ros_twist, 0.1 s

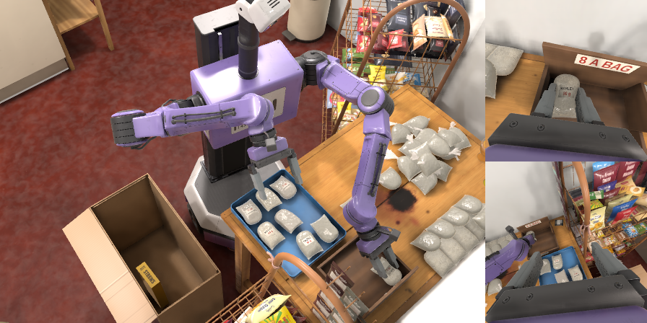R 495 -131 1097, 74 0 -67, -1 -100 0, 94. L 749 118 811, 73 16 -66, 21 -98 0, 39. Base. Camera 988 -496 2178, -47 24 -85, 45 90 1

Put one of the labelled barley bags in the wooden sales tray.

right_twist: {linear: {x: 0.000, y: 0.000, z: 0.000}, angular: {x: 0.00, y: 0.00, z: 0.00}}
right_gripper: {position: 0.094}
left_twist: {linear: {x: -0.001, y: -0.001, z: -0.009}, angular: {x: 0.00, y: 0.00, z: 0.00}}
left_gripper: {position: 0.053}
cmd_vel: {linear: {x: 0.000, y: 0.000}, angular: {z: 0.00}}
